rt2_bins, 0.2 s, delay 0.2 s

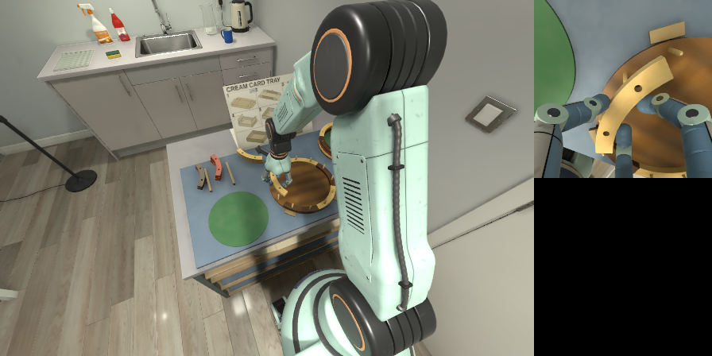R 436 -21 87, -1 0 -100, 0 -100 0, 32, tips 0 -24 147, 20 13 146, -20 13 146. Base. Head -22 53. Camera 38 182 696, 56 -23 -80, -37 -93 0

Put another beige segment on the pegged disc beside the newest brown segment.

0 124 131 125 128 128 128 223 128 128 128 128 128 128 128 128 128 128 128 128 128 128
